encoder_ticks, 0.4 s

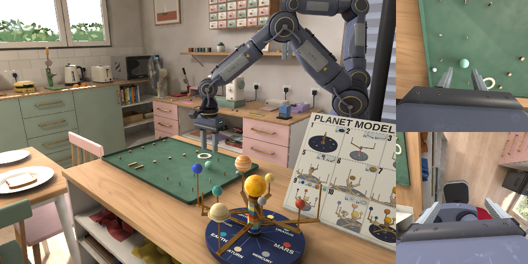R joints -19 6 15 91 -18 94 34, 354 -132 1247, 0 0 -100, 0 -100 0, 110. L joints 6 41 -24 83 -4 51 52, 506 401 942, -1 0 -100, 96 -28 -1, 45. Torso joints 577. Base. Camera 37 1325 1317, 47 -84 -29, -88 -48 -3
1833,2116,2215,3084,1841,3121,2435,110,2115,2509,1771,2988,2005,2632,2644,45,577,0,0,2048

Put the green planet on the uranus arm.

1834,2116,2215,3084,1841,3122,2435,110,2118,2548,1771,2986,2020,2595,2675,45,577,0,0,2048
